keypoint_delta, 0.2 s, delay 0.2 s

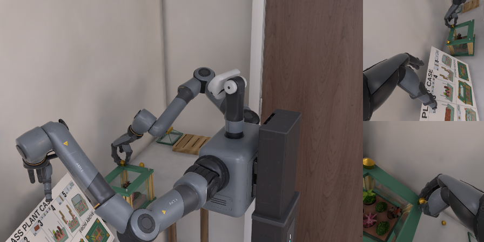R -265 845 1579, -1 100 0, -92 -1 39, 14, tips 13 30 123, 25 60 124, 6 62 124, -14 42 56. L -422 682 1121, 0 100 1, 37 1 -93, 96, tips 17 13 122, 29 -106 123, 6 -107 125, -18 -107 121. Camera 1015, -1 39 92, 100 3 0

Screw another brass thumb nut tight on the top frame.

R498500499484500500519501502t512538482i498480491m500481490r500501500 L500500500
